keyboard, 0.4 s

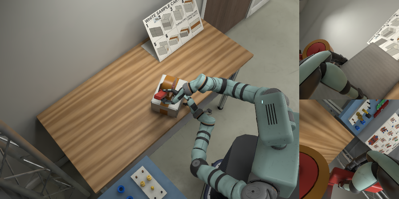R 26 1144 673, -86 26 44, -34 37 -87, 18, tips 12 20 105, 18 48 105, 4 53 106. L 140 1354 770, -62 45 64, 31 89 -33, 78, tips 13 6 105, 18 -85 105, 3 -85 105. Base. Camera 1419, -3 87 49, 100 4 0

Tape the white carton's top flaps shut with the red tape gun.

R> a16 f5 s40 i2 x15 middle 0 -2 -1 L> x15
